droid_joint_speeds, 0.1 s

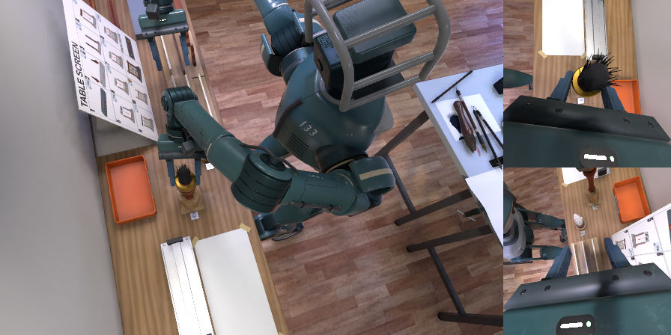R joints 142 70 -121 108 -38 80 -53, 380 -232 274, -1 61 -79, 100 0 -2, 61. L joints 127 -3 -119 90 -66 100 153, 423 59 184, 14 60 -79, 98 -22 0, 51. Torso joints 303. Base. Camera 423 352 986, -20 -32 -92, -95 30 10

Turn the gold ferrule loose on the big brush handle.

[-0.01, -0.02, 0.00, -0.01, 0.01, -0.01, 0.00, 0.44, -0.21, -0.14, -0.29, -0.78, 0.74, 0.37, 0.81, 0.62, -0.001, 0.000, 0.000, 0.00]
